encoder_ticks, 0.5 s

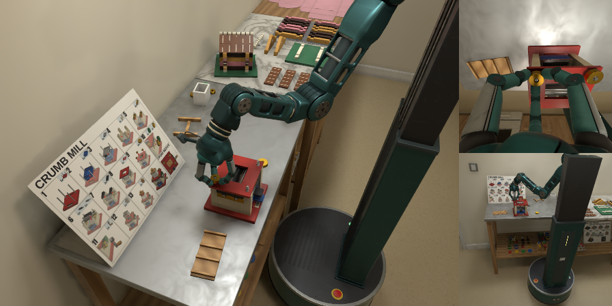R joints -52 24 94 6 -78 170, 374 392 995, 1 0 -100, -47 -89 0, 21, tips 0 -18 152, 18 10 152, -15 9 152. Torso joints 798. Base. Camera 89 965 1700, 28 -67 -69, -92 -39 0
1458,2322,3114,2121,1160,3986,21,0,-18,152,18,10,152,-15,9,152,798,0,0,2048

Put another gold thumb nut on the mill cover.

1518,2363,3040,2387,1055,3589,29,0,-23,153,22,12,153,-19,11,153,798,0,0,2048
